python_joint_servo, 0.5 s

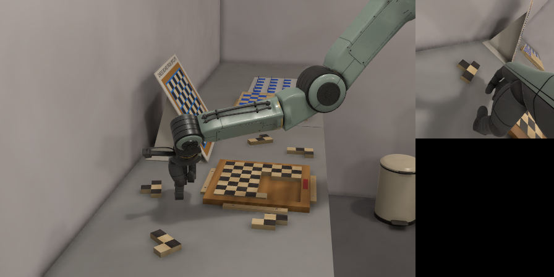R joints -51 32 49 -39 -87 100, 548 373 33, 3 -3 -100, 71 -71 4, 19, tips 22 29 129, 23 83 130, 8 52 90, -13 48 80. Torso joints 826. Base. Camera -353 1290 660, 62 -71 -34, -76 -65 0
arm.servo_j([-0.893, 0.562, 0.853, -0.681, -1.516, 1.754])
arm.gripper.move(0.019)
arm.move_thumb(0.022, 0.029, 0.129)
arm.move_index(0.023, 0.083, 0.130)
arm.move_middle(0.008, 0.052, 0.090)
arm.move_ring(-0.013, 0.048, 0.080)
torso.move(0.826)
base.move(0.000, 0.000, 0.000)

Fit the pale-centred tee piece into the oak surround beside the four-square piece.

arm.servo_j([-0.897, 0.551, 0.879, -0.679, -1.529, 1.748])
arm.move_ring(-0.013, 0.048, 0.079)
base.move(0.092, 0.000, -0.002)
